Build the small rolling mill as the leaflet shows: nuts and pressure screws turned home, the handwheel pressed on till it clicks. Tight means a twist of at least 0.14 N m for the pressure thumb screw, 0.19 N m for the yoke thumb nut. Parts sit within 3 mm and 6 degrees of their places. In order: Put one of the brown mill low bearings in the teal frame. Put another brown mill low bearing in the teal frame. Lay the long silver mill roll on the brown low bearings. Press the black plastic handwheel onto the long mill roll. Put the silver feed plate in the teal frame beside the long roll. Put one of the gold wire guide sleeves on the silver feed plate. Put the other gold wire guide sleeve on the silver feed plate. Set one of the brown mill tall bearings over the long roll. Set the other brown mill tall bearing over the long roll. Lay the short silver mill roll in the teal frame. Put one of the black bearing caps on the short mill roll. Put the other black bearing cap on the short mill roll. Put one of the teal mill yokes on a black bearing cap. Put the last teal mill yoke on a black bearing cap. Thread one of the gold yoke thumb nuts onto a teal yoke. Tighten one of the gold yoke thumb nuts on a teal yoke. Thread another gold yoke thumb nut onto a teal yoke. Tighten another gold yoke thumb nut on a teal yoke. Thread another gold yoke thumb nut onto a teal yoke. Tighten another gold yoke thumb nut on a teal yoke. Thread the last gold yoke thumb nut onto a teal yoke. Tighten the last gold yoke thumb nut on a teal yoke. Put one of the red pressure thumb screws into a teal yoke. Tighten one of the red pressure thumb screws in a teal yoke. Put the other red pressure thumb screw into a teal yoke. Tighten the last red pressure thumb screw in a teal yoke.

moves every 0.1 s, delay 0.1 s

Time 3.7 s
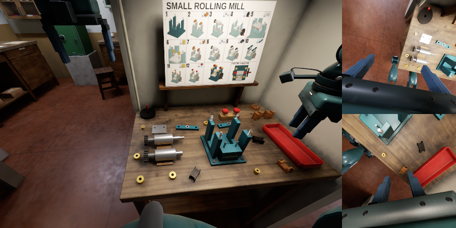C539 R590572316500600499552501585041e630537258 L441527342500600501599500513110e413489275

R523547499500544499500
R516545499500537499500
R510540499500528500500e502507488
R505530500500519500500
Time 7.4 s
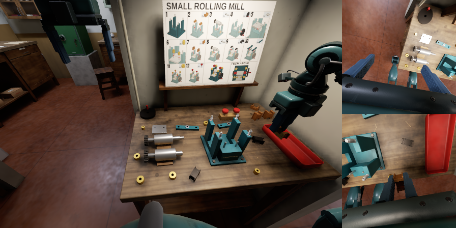C539 R582576325500600499598500517021e628535265 L441527342500600501599500513110e413490275

R458491526501504500500
R462497523501503500500
R470504518500503500500
R483511511
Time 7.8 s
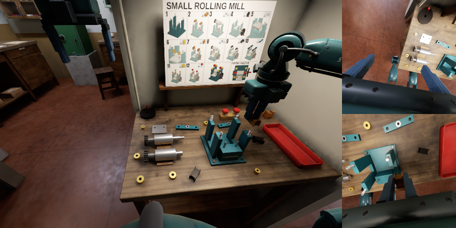C539 R565573335500600499599500512021e619524281 L441527342500600501599500513110e413489275

R493513504
R499509500
hold
R501500500
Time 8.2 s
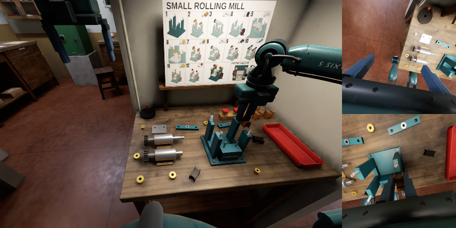C539 R562577337500600499599500511021e616524285 L441527342500600501599500513110e413489275

hold
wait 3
R499501500
R499502500
R500504500
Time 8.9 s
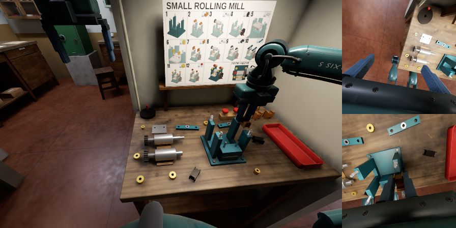C539 R562578337500600499599500511021e616524285 L441527342500600501599500513110e413489275

R500505500
R500506500
R500506500
R500506500
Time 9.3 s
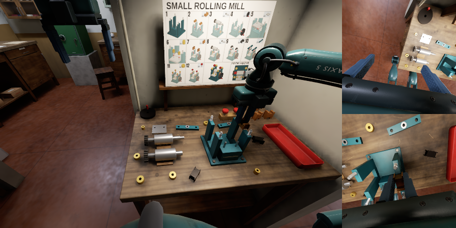C539 R562580337500600499599500511021e616525285 L441527342500600501599500513110e413489275

R500505499
R500505500
hold
hold
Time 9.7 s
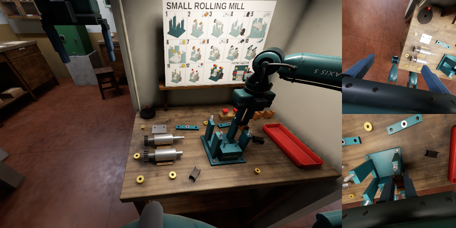C539 R562582337500600499599500511021e616526285 L441527342500600501599500513110e413489275

R500499500501500500500
hold
hold
R500513500 L509500494
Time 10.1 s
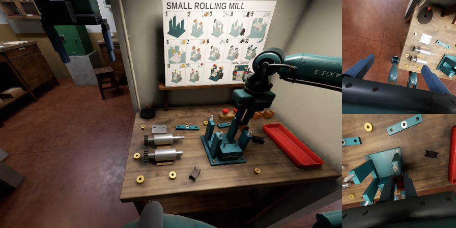C539 R562582337500600500599500511021e616526285 L441527342500600501599500513110e413489275

R501527500 L519501487
R501537500e500508503 L532505479
R501536500 L540511474
R501530501 L544514470
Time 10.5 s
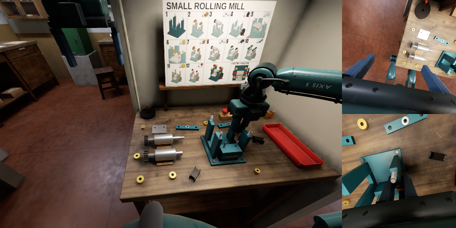C539 R562594337500600500599500511021e616529286 L451529336500600501599500513110e413488273

R501521501 L544516471e509491493
R501512501 L543518471e512491494
R501506501 L542521472e513493497
R501502501 L534523477e511496500
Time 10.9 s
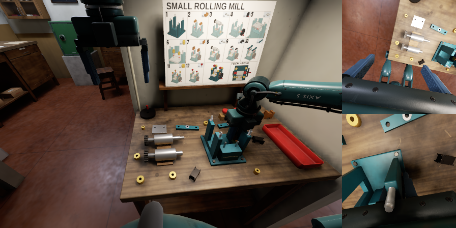C539 R562601337499600500599501511021e616531287 L469536324499600501599500513110e417484270

R501502501500500499510 L526524483e509498502
L516521490e505500503
L509517495e502502503
L503510498500500499500e500502502
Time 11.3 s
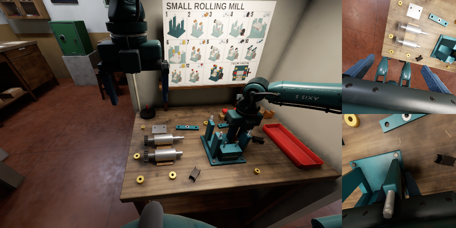C539 R562602337500600500599500511031e616531287 L479545318500600501599500513110e421483270

R499497499
R499489499
R500478500
R500464500
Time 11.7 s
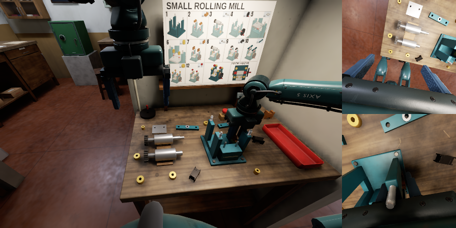C539 R562599337500600500599500511031e616531287 L480547317500600501599499513110e421483271

R500455499
R500450499e499482495
R500450500
R500455500
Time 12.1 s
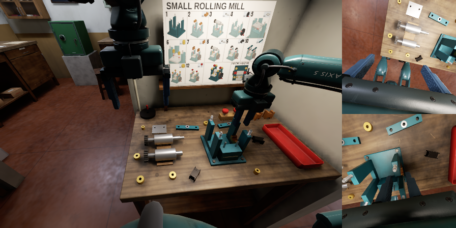C539 R562580337500600500599500511031e616526285 L480547318500600501599499513110e421483271

R499464499
R499476500
R500487500
hold
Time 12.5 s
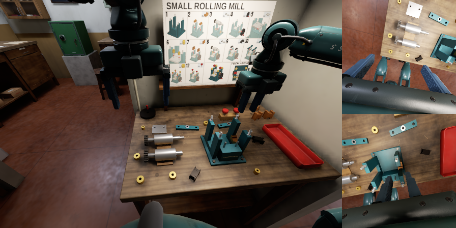C539 R562567337501600500599499511031e615521285 L480547318500600501599499513110e421483271

R500499500
hold
hold
R500499500 L500498500
R500493500500500501500e500492499 L500493500e500493500
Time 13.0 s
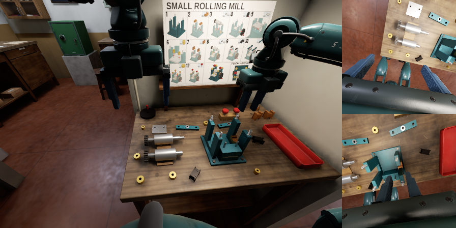C539 R562566337501600500599499511031e615520285 L480547318500600501599499513110e421483271

R500485500e500484499 L500485500e500484500
R500478500e500478500 L500478500e500478500
R500474500e499476500 L500474500e500477500
R500473500e499476500 L500472500e500477499
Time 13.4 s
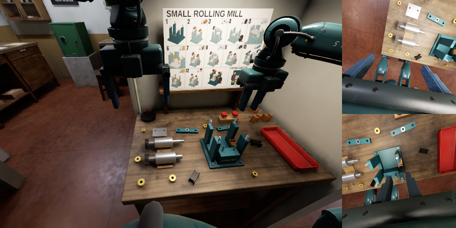C539 R562565337500600500599500511031e615521285 L480546318500600501599499513110e421484271

R500476500e499478500 L500476500e500478500
R500478500e500479500 L500478500e500479500
R500480500e500479500 L500480500e500479501
R500479500e500478500 L500480500e500479500
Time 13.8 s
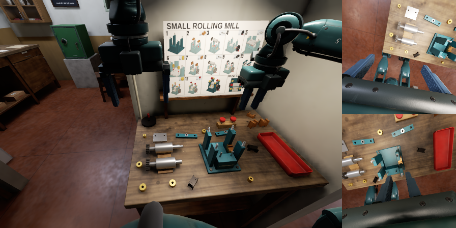C539 R562564337500600500599500511031e615521284 L480545318500600501599499513110e421484270

R500480500e500479500 L500480500e500479500
R500481500e500480500 L500481500e500479500
R500486500e501482500 L500486500e500480501
Re501489500 L500493500e500488501
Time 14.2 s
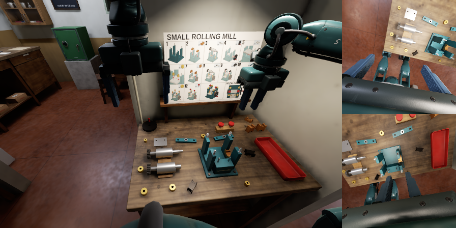C539 R562565337500600500599500511031e615521285 L480545318500600501599499513110e421484271

hold
hold
hold
R500498500
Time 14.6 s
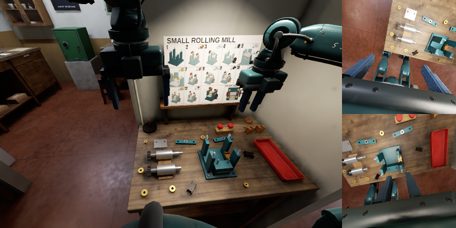C539 R562566337500600500599500511031e615520284 L480547318500600501599499513110e421483271

hold
B500498506
B501493520
B502486537
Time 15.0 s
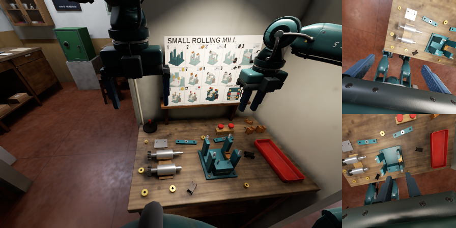C539 R562566337500600500599500511031e615520284 L480547318500600501599499513110e421483271

B503480552
B504476563
B505474568
B506474569
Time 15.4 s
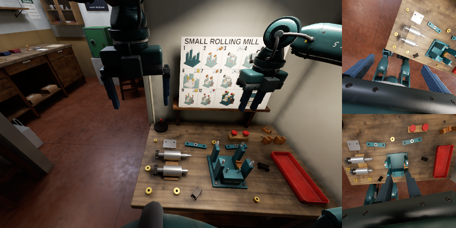C539 R562566337500600500599500511031e615520281 L480547318500600501599499513110e421483272

B505475567
B504479558
B503484546
B502490529
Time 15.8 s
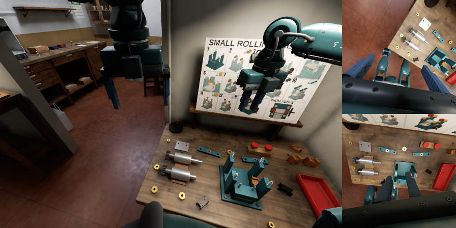C539 R562566337500600500599500511031e615520282 L480547318500600501599499513110e421483272

hold
hold
hold
hold
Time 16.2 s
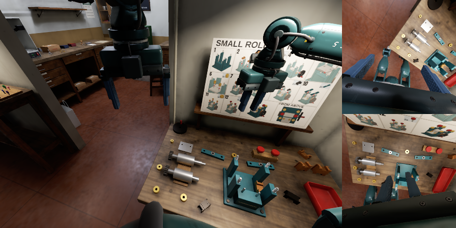C539 R562566337500600500599500511031e615520285 L480547318500600501599499513110e421483271

hold
R511495500500500500509
R525490500
R543490500500502500500
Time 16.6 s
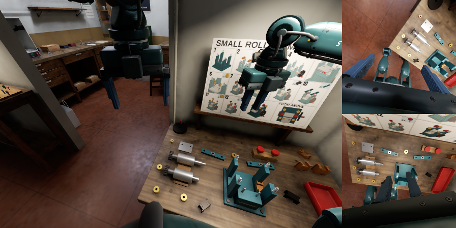C539 R565565337500600500599500511038e615520284 L480547318500600501599499513110e421483271

R557494501500506500500
R563498501500517500500
R563499501500529500500
R563499501500539500500
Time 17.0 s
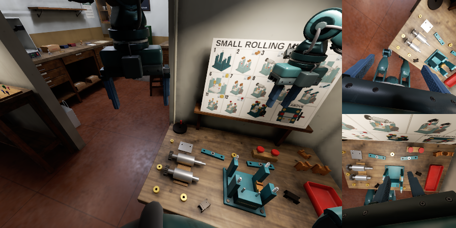C539 R588562338499600500600501494040e622526275 L480547318500600501599499513110e421483271

R563500501499545500500e508507485
R562500501499548499500e506505487
R559500501500550499500e504504492
R556500501500551499500e502502496
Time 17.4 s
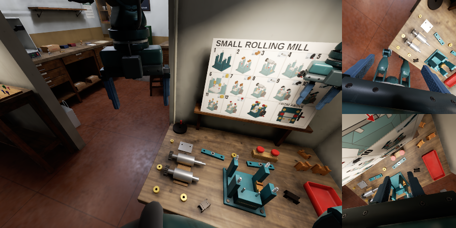C539 R614562338499600500575501434040e626530268 L480547318501600501599499513110e421483271

R554501501499550499500
R553505501499551499500
R550511502500550499500
R546523502500550499500
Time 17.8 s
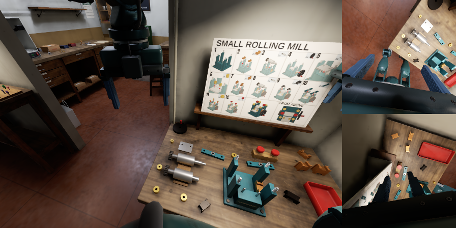C539 R637564339499600500512500401040e627530268 L480547318500600501599499513110e421483271

R541535502500551499500
R533546501499550500500
R526552501500549500500
R520558501500547499500
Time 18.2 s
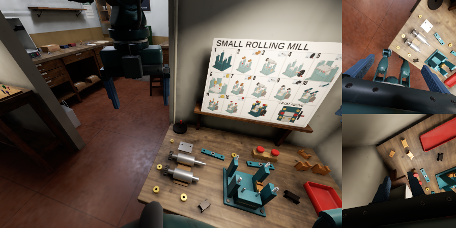C539 R653579339499600499443499418040e626533270 L480547318500600501599499513110e421483271

R515561501500543499500e499511506
R510563502500534499500e497511510
R507561502501524500500e496514512
R504555501501513500500e495514513
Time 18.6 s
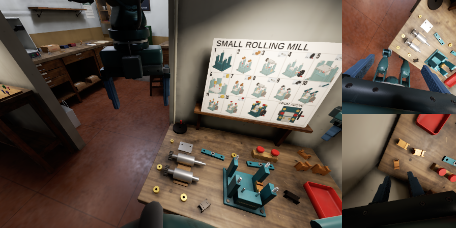C539 R659605339500600499408500461040e626538273 L480547318500600501599499513110e421483271

R503547501
R501534501
R500523500
R499511501
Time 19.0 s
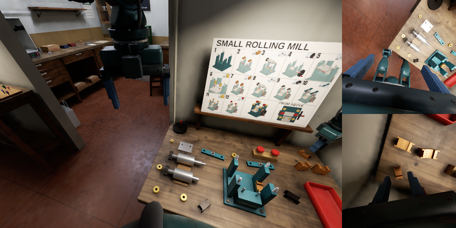C539 R660623339500600500405500468040e623544278 L480547318500600501599499513110e421483271

R500503500
hold
hold
R501511500500502500500
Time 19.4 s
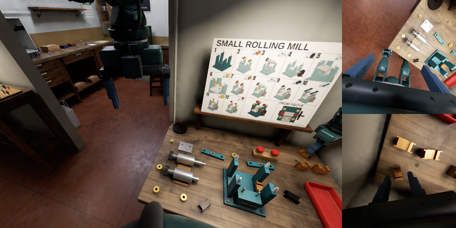C539 R660625339500600500405500468040e623545279 L480547318500600501599499513110e421483271

R503521500500503500500
R503524501
R502521502
R500516502
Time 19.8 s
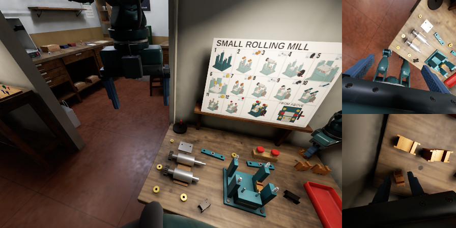C539 R661633339500600500404500470040e620549282 L480547318500600501599499513110e421483271

R500510501
R501505500
R500503501500500500460
hold
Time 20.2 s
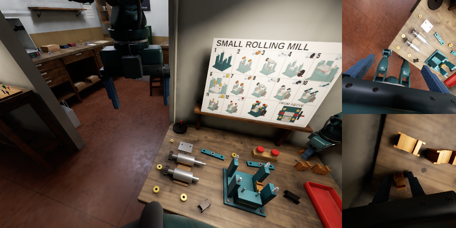C539 R661637340500600500404500470040e618553285 L480547318500600501599499513110e421483271

hold
hold
hold
hold
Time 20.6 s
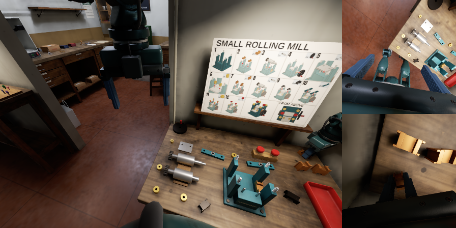C539 R661637340500600500404500470021e618554285 L480547318500600501599499513110e421483271

R501498500
R501487499
R499474499
R491464493
R483460488499500500500
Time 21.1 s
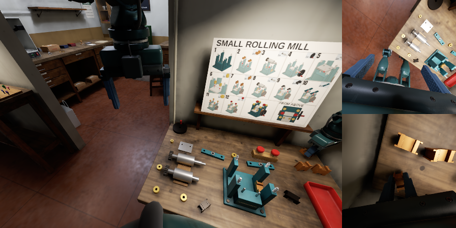C539 R661632340500600500404500470021e620550282 L480547318500600501599499513110e421483271

R477456484
R470454483
R463454481500496501500
R458457481500486501500
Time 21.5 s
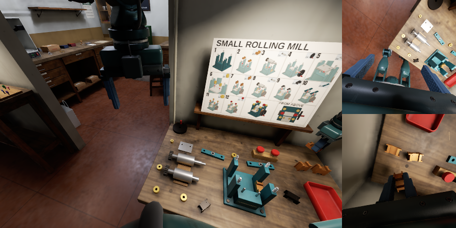C539 R652614334501600500404501470021e629542264 L480547318500600501599499513110e421483271

R454463482499473501500
R450471483499461500500
R450481485499453500500
R451490488499449501500
